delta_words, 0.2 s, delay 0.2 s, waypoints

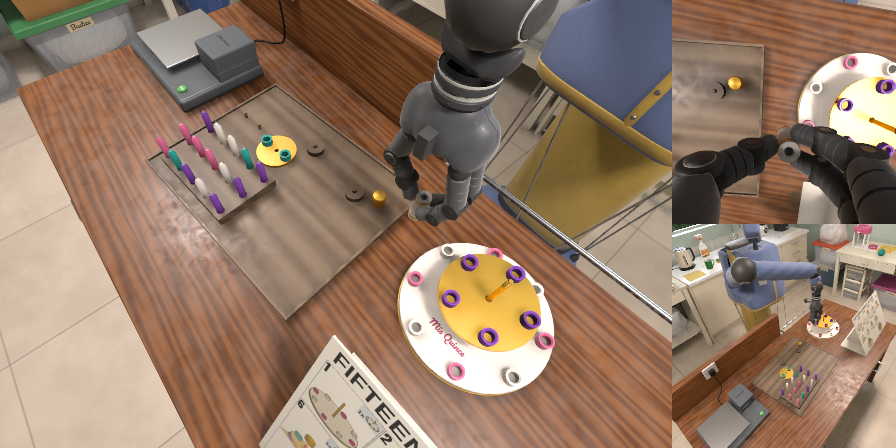R 119 392 272, 0 100 1, 70 1 -72, 10, tips 0 -16 176, 15 16 178, -15 17 178. Camera 594, 0 86 50, 100 0 0

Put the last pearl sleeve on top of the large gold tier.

R right 35 up 10 near 39 ccw 2 close 10t500504498i500496499m500496499
